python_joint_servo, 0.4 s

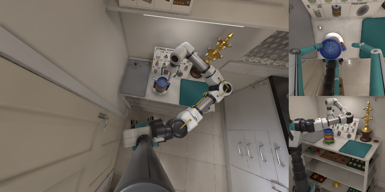R joints 98 66 -79 106 -83 106 4, 449 -294 243, 1 0 -100, -79 -61 -1, 118, tips 0 -65 199, 57 32 199, -57 33 200. Torso joints 378. Base. Camera 49 -19 1016, 33 -5 -94, -17 -99 0
arm.servo_j([1.717, 1.149, -1.378, 1.849, -1.443, 1.844, 0.068])
arm.gripper.move(0.118)
arm.move_thumb(0.000, -0.065, 0.199)
arm.move_index(0.057, 0.032, 0.199)
arm.move_middle(-0.057, 0.033, 0.200)
torso.move(0.378)
base.move(0.000, 0.000, 0.000)

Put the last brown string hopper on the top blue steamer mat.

arm.servo_j([1.721, 1.159, -1.374, 1.845, -1.443, 1.854, 0.053])
arm.gripper.move(0.117)
arm.move_index(0.057, 0.032, 0.200)
arm.move_middle(-0.056, 0.033, 0.200)
